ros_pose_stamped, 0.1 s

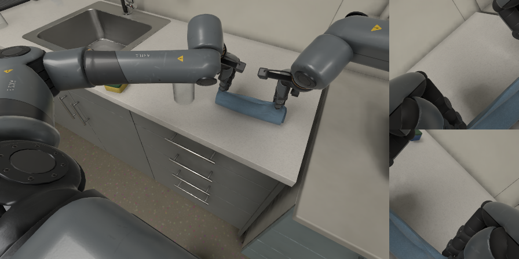R 601 40 83, 1 -1 -100, 98 20 1, 0, tips 16 37 125, 24 50 125, 6 49 125, -14 43 56. L 587 202 83, 0 0 -100, -100 6 0, 0, tips 15 -40 124, 23 -46 123, 6 -50 125, -14 -43 56. Camera 116 38 490, 53 31 -79, 50 -87 0
right_pose: {position: {x: 0.6011, y: 0.0401, z: 0.0827}, orientation: {x: 0.631, y: 0.776, z: 0.000, w: 0.004}}
right_gripper: {position: 0.0000}
right_thumb: {thumb_x: 0.0162, thumb_y: 0.0366, thumb_z: 0.1246}
right_index: {index_x: 0.0237, index_y: 0.0500, index_z: 0.1248}
right_middle: {middle_x: 0.0056, middle_y: 0.0488, middle_z: 0.1247}
right_ring: {ring_x: -0.0135, ring_y: 0.0426, ring_z: 0.0560}
left_pose: {position: {x: 0.5874, y: 0.2022, z: 0.0832}, orientation: {x: -0.687, y: 0.727, z: -0.002, w: 0.001}}
left_gripper: {position: 0.0000}
left_thumb: {thumb_x: 0.0148, thumb_y: -0.0404, thumb_z: 0.1242}
left_index: {index_x: 0.0234, index_y: -0.0457, index_z: 0.1233}
left_middle: {middle_x: 0.0056, middle_y: -0.0499, middle_z: 0.1248}
left_ring: {ring_x: -0.0136, ring_y: -0.0427, ring_z: 0.0562}

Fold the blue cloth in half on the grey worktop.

right_pose: {position: {x: 0.6016, y: 0.0402, z: 0.0844}, orientation: {x: 0.632, y: 0.775, z: 0.002, w: 0.005}}
right_thumb: {thumb_x: 0.0204, thumb_y: 0.0688, thumb_z: 0.1099}
right_index: {index_x: 0.0228, index_y: 0.0338, index_z: 0.1179}
right_middle: {middle_x: 0.0056, middle_y: 0.0355, middle_z: 0.1168}
right_ring: {ring_x: -0.0134, ring_y: 0.0424, ring_z: 0.0561}
left_pose: {position: {x: 0.5872, y: 0.2012, z: 0.0849}, orientation: {x: -0.687, y: 0.727, z: -0.006, w: 0.004}}
left_thumb: {thumb_x: 0.0211, thumb_y: -0.0713, thumb_z: 0.1101}
left_index: {index_x: 0.0227, index_y: -0.0332, index_z: 0.1168}
left_middle: {middle_x: 0.0056, middle_y: -0.0359, middle_z: 0.1166}
left_ring: {ring_x: -0.0134, ring_y: -0.0422, ring_z: 0.0567}
